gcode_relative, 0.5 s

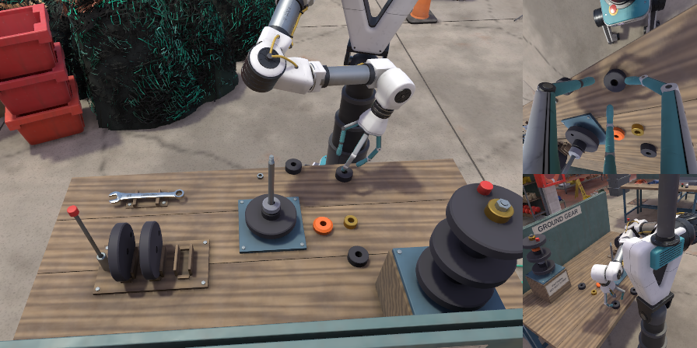R 303 9 68, 11 -30 -95, 65 75 -16, 68, tips 0 -40 200, 35 20 199, -35 20 200. Base. Camera 1242 9 971, -65 -20 -73, -28 96 -1

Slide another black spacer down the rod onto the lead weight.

G91 G1 X2.0 Y1.6 Z-18.7 A0.0 B0.0 C0.0 S68.3
